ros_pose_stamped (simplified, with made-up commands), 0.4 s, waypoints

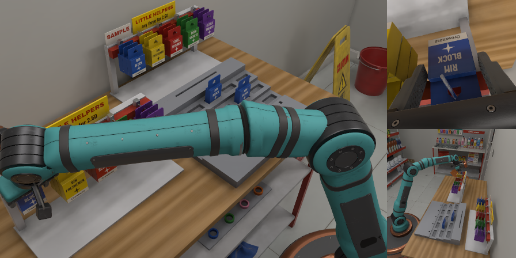R 845 372 173, 44 -16 -88, 34 94 -1, 69. Camera 313 716 854, 28 -68 -68, -91 -40 2
pose: {position: {x: 0.8451, y: 0.3724, z: 0.1727}, orientation: {x: 0.166, y: 0.956, z: -0.045, w: 0.237}}
gripper: {position: 0.0688}

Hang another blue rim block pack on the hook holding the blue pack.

pose: {position: {x: 0.7877, y: 0.3774, z: 0.2706}, orientation: {x: 0.166, y: 0.956, z: -0.045, w: 0.237}}
